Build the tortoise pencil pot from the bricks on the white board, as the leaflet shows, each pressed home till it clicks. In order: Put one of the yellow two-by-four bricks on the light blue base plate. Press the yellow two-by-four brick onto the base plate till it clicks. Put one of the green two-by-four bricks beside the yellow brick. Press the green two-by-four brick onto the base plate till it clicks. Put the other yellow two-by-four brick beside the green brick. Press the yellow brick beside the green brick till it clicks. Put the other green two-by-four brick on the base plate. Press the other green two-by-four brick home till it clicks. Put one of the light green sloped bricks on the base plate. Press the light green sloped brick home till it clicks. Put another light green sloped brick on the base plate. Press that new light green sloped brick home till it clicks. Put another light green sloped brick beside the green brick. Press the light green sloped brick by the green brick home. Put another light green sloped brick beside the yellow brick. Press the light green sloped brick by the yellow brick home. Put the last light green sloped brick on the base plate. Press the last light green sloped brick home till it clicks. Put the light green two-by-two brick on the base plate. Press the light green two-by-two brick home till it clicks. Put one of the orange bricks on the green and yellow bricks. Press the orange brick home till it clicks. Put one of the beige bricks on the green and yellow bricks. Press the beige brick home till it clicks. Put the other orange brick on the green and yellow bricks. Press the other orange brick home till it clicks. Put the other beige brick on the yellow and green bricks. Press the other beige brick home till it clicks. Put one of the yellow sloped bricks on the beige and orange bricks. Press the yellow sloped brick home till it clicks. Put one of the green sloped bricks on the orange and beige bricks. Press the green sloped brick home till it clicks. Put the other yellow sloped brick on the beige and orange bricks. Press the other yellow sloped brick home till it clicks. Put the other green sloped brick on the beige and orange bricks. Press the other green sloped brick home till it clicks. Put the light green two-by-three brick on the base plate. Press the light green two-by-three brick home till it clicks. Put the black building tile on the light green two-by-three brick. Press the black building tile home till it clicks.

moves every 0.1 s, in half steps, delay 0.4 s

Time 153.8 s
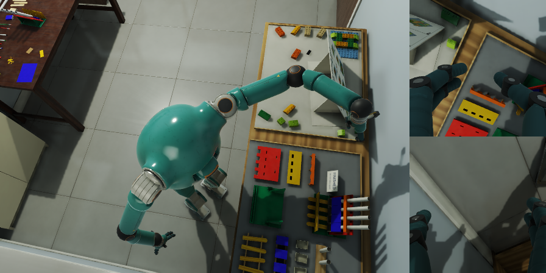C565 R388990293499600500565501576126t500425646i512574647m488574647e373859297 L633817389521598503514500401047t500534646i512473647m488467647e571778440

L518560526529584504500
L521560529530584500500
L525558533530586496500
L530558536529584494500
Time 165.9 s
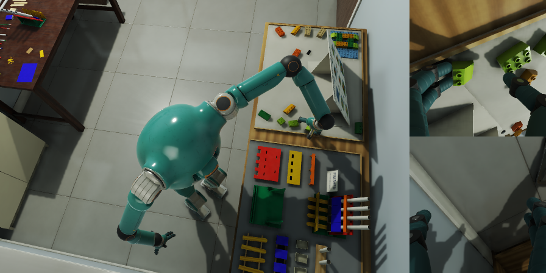C565 R388990293499600500565501576126t500425646i512574647m488574647e373859297 L598871425490592538420470552069t500544645i512457647m488457646e566775451

L495500507500512500500
hold
hold
hold
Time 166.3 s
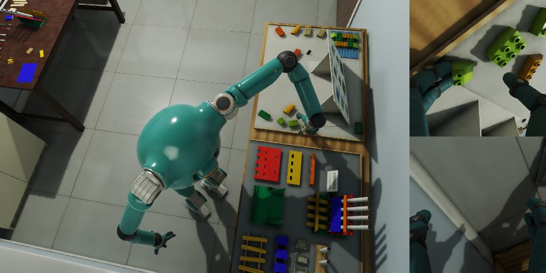C565 R388990293499600500565501576126t500425646i512574647m488574647e373859297 L596871429500592539435470570069t500544645i512457647m488457646e563774457

L502498498t500492500i500508500m500509500
L503492495t500488500i500512500m500512500
L503480495t500488500i500512500m500512500
L502474498500496500500t500496500i500503500m500503500
L502478500496480501500t500485497i500511498m500511498
L502484500492462499500t500495499i500504499m500504499
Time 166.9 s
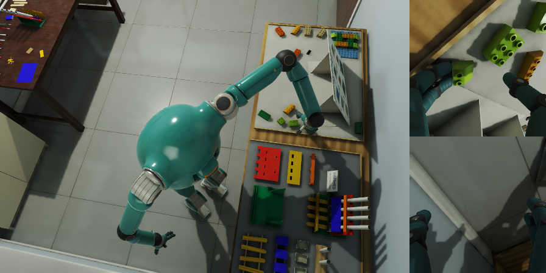C565 R388990293499600500565501576126t500425646i512574647m488574647e373859297 L595871429501592539438470572067t500543645i512458647m488458647e562774458

L502488502486440498500t500485496i500512498m500512498
L503490504483424496500t500505501i500498501m500497501
L503490504483416492500
L502490502484416490500
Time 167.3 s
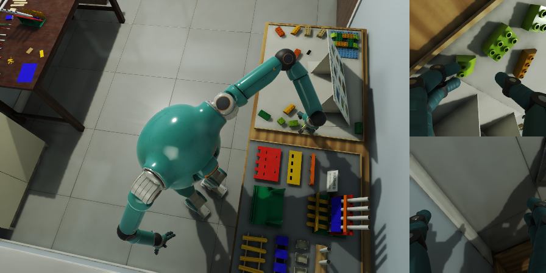C565 R388990293499600500565501576126t500425646i512574647m488574647e373859297 L596866428499592538433470569045t500531645i512469646m488469646e561773459

L502490502486416488500t500504501
L502490502488416486500m500499500
L502494502491416483500i500499500
L504498499493416481500
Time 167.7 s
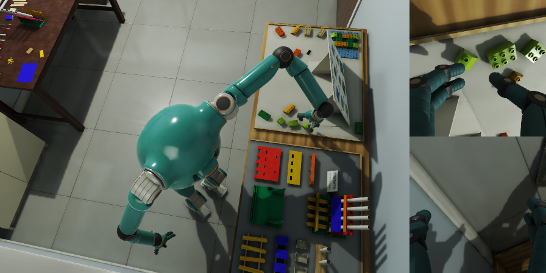C565 R388990293499600500565501576126t500425646i512574647m488574647e373859297 L596864428485596523407479529036t500526644i512473646m488473646e558773463

L506502497495420482500e476504528
L506506497498430484500
L503506495500446488500
L502506500501462492500
